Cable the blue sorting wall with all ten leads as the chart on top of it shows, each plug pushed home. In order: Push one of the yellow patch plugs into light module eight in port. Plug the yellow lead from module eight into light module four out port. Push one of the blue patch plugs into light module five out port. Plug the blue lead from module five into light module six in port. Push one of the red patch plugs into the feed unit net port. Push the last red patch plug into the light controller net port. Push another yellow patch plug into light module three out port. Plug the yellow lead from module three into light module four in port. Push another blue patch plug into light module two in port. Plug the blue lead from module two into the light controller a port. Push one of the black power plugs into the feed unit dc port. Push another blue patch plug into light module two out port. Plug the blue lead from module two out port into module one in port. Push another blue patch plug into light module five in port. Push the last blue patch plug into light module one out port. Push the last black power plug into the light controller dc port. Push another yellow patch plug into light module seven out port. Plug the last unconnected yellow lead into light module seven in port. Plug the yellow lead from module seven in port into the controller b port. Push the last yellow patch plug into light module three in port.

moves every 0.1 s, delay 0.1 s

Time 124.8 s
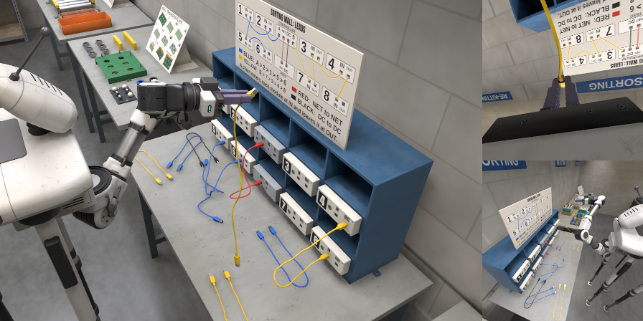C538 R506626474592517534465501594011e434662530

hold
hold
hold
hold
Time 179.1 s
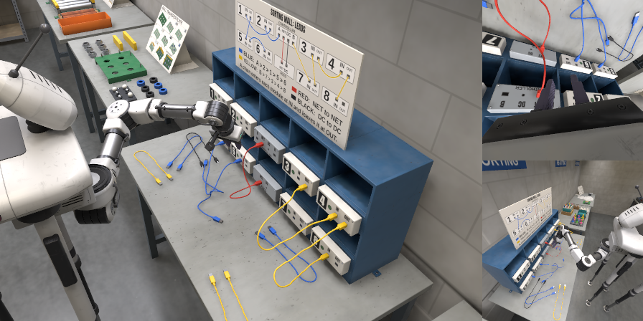C538 R494725559521586546409500542032e396693558

R469529550500491500500e469518502
R471534548500491500500e472522502
R472538546500491500500e475522501
R473540545500492500500e478522500
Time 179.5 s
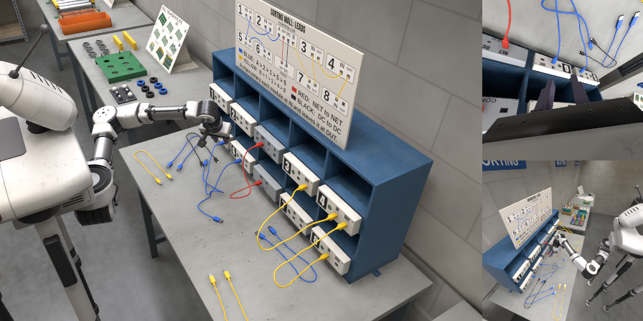C538 R481736580515586548404500529032e383701559

R473541544501492500500e480521499
R473540544501492500500e484522499
R473541544500492500500e485521498
R475543540500492500500
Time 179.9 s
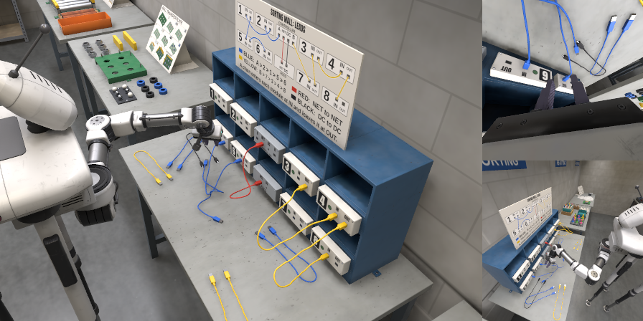C538 R470752598509586550402500518032e375710559

R479547534500493500500
R486547523e496523499
R493546513e499521499
R499537506501500500500
